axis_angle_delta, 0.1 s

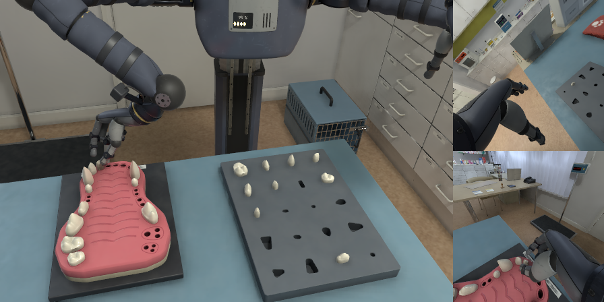R 404 -368 93, 37 -42 -83, -74 -67 0, 12, tips 16 28 124, 15 66 125, 6 44 68, -10 40 61, -21 39 55. L 546 274 325, 0 0 -100, -100 0 0, 96, tips 15 12 123, 21 -106 124, 4 -106 125, -13 -107 122, -28 -104 102. Base. Camera 1133 -159 682, -77 8 -63, 8 100 2

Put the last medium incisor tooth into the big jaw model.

right position: 0.0 0.0 2.5; rotation: -0.86 0.50 -0.12 0.1; gripper: 1.2; thumb: 0.0 0.0 0.0; index: 0.0 0.0 0.0; middle: 0.0 0.0 0.2; ring: 0.0 -0.1 0.1; little: 0.0 -0.1 0.2
left position: 0.0 0.0 0.0
base: 0.0 0.0 0.0
